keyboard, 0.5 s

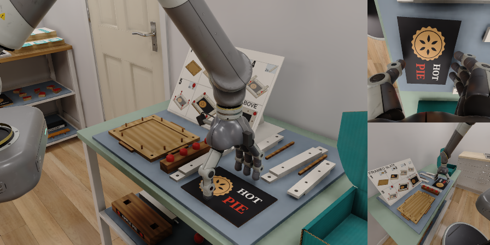R 93 506 717, 1 100 0, 77 -1 64, 117, tips 0 -71 176, 30 69 178, 0 69 178, -30 69 178. Base. Camera 563, -2 43 90, 100 4 0

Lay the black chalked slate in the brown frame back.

> d1 f14 w2
